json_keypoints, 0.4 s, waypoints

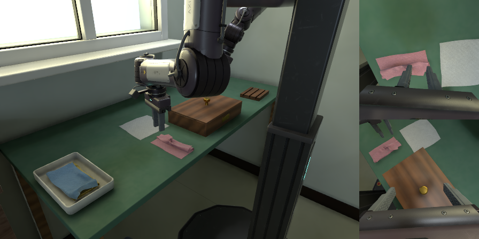R 274 -182 183, 27 38 -88, 82 -57 0, 110. L 318 99 73, -2 0 -100, 93 -35 -1, 32. Base. Camera -196 668 482, 53 -72 -45, -81 -59 0
{"right": {"points": [242.0, -227.5, 289.5, 221.1, -144.3, 183.3, 327.5, -219.1, 183.4]}, "left": {"points": [319.8, 99.3, 192.8, 342.1, 89.7, 72.4, 293.6, 108.1, 73.1]}, "base": [0.0, 0.0, 0.000]}

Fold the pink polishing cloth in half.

{"right": {"points": [242.0, -227.1, 289.6, 221.2, -144.1, 183.2, 327.5, -218.8, 183.5]}, "left": {"points": [335.0, 92.4, 190.6, 357.4, 90.2, 69.5, 301.8, 95.3, 72.0]}, "base": [-0.1, 0.0, 0.000]}
